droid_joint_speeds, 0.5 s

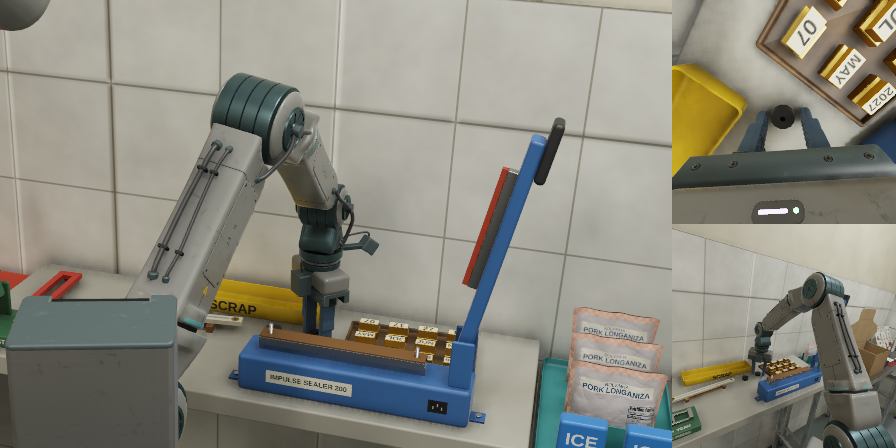R joints 40 35 12 98 -10 48 43, 517 -272 858, 0 0 -100, -91 -40 0, 40. Torso joints 449. Base. Camera -885 -93 1602, 92 -13 -36, -12 -99 5

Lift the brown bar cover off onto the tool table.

[0.14, -0.16, 0.11, -0.16, 0.22, 0.36, 0.07, 0.63, -0.001, 0.000, 0.000, 0.000]
